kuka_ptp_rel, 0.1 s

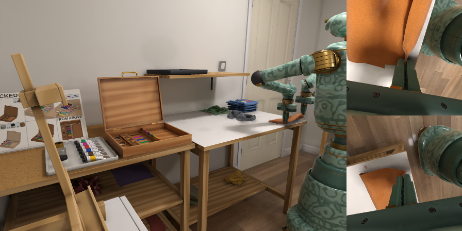R joints 92 35 -117 128 92 -83 31, 324 -130 61, 0 0 -100, -100 -2 0, 2. L joints 81 24 -110 118 90 -89 37, 326 68 26, 0 0 -100, -100 -2 0, 3. Torso joints 334. Base. Camera -529 1419 397, 85 -47 -23, -49 -87 0

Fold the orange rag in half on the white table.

R: PTP_REL {A1 0.71, A2 -0.15, A3 0.36, A4 -0.20, A5 1.14, A6 -0.16, A7 -0.35}
R: GRIP(0.0)
L: PTP_REL {A1 0.95, A2 0.46, A3 0.46, A4 0.15, A5 1.27, A6 -0.22, A7 -0.62}
L: GRIP(0.0)
